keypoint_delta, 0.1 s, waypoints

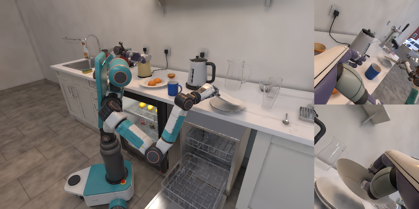R 293 396 840, 70 58 41, 51 -81 29, 0, tips 16 45 120, 20 60 122, 3 55 122, -12 54 119, -27 57 107. L -163 279 1275, 31 33 -89, -94 -3 -34, 93, tips 15 10 122, 21 -103 119, 4 -105 123, -13 -106 119, -28 -102 98. Camera 1232, -2 47 88, 100 5 0

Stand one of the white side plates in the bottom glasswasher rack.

R500490500499499500499499500t503525485i500485495m501491496r500498499l501500500 L500500500500500501500500500
